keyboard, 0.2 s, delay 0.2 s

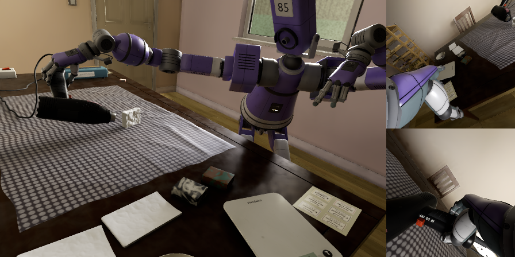R -463 269 914, -45 89 8, -67 -28 -69, 44, tips 18 17 124, 23 77 126, 6 75 125, -10 43 55. L 432 217 733, 0 100 0, 72 0 69, 67, tips 19 -7 124, 27 -142 99, 5 -35 72, -9 -33 67. Camera 430, 4 41 91, 100 -9 0

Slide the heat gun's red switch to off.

R> a5 f18 x15 thumb -1 0 0
